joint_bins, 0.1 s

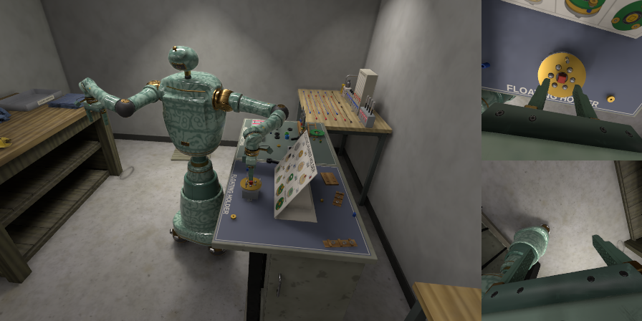R joints 92 -13 75 117 38 131 28, 320 -477 224, 0 0 -100, 0 -100 0, 110. L joints -38 85 38 109 118 -106 -25, 346 505 119, 0 0 -100, 96 27 0, 44. Torso joints 383. Base. Camera 1351 846 849, -79 -31 -52, -38 93 1

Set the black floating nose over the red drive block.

128 128 128 128 128 128 128 255 132 128 135 129 139 113 136 102 128 128 128 128
